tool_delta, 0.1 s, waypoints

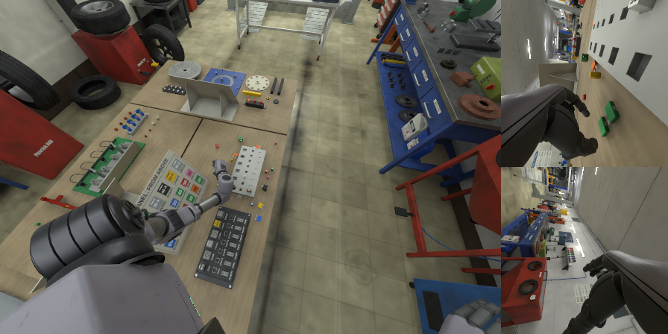R 507 494 -139, 95 30 -3, 19 -51 84, 96, tips 15 -12 123, 26 105 124, 5 106 125, -16 106 122, -40 102 103. L -206 881 480, -64 71 30, -28 15 -95, 24, tips 15 -19 124, 23 -73 126, 5 -43 74, -11 -40 66, -27 -37 59. Base. Camera 1763, 0 87 49, 100 0 0

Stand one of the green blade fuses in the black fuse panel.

R500500500500500500500t500500500r500500500 L513503513501503500501t500500500i500500500m500500499r500500498l500499499 B500500500
